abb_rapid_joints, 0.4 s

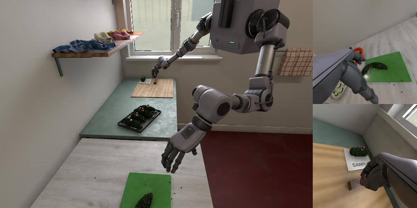R joints -25 57 57 28 -28 74, 209 -820 88, 0 0 -100, 31 -95 0, 3, tips 15 38 124, 21 58 125, 5 54 125, -11 40 61, -27 38 55. L joints 23 24 88 24 -74 -1, 592 425 239, 0 0 -100, -100 0 0, 96, tips 15 12 123, 26 -105 124, 5 -106 125, -16 -106 122, -40 -102 103. Torso joints 585. Base. Camera 811 782 674, -31 -82 -47, -93 37 -3
T_ROB_R: MoveAbsJ [-25.0,56.9,56.8,28.4,-28.3,74.4], vmax, fine, tool0;
T_ROB_R: g_MoveTo 3.4;
T_ROB_R: Set_thumb [15.1,37.8,124.3];
T_ROB_R: Set_index [21.4,58.3,125.2];
T_ROB_R: Set_middle [5.0,54.3,125.3];
T_ROB_R: Set_ring [-11.4,40.2,60.9];
T_ROB_R: Set_little [-27.2,37.8,55.4];
T_ROB_L: MoveAbsJ [22.9,23.6,88.1,23.9,-74.2,-0.8], vmax, fine, tool0;
T_ROB_L: g_MoveTo 96.0;
T_ROB_L: Set_thumb [15.0,12.0,123.1];
T_ROB_L: Set_index [25.9,-105.4,124.4];
T_ROB_L: Set_middle [5.0,-106.2,125.3];
T_ROB_L: Set_ring [-16.1,-106.3,121.7];
T_ROB_L: Set_little [-39.7,-102.0,103.2];
Set_torso [585.2];
Set_base [0.0,0.0,0.0];

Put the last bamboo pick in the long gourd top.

T_ROB_R: MoveAbsJ [-51.9,73.6,78.5,13.5,-25.5,110.1], vmax, fine, tool0;
T_ROB_R: g_MoveTo 0.0;
T_ROB_R: Set_thumb [16.1,47.9,121.3];
T_ROB_R: Set_index [20.4,51.9,123.3];
T_ROB_R: Set_middle [5.0,50.1,123.4];
T_ROB_R: Set_ring [-11.5,41.4,57.2];
T_ROB_R: Set_little [-27.2,39.0,52.1];
T_ROB_L: MoveAbsJ [23.0,23.7,88.1,23.9,-74.2,-0.8], vmax, fine, tool0;
